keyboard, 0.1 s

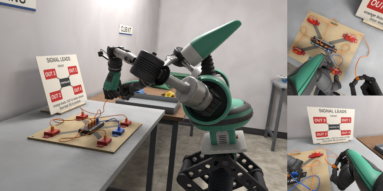R -92 309 1469, -44 82 -36, -70 -6 71, 2, tips 18 34 106, 18 58 107, 6 45 63, -10 43 56, -22 42 51. L -107 266 1376, 40 69 60, 52 -71 47, 12, tips 18 -28 107, 17 -66 108, 6 -44 74, -10 -40 66, -22 -39 59. Base. Camera 419, 1 19 98, 100 -8 0

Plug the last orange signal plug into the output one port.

R> a9 r3 s11 k1 q1 j2 x2
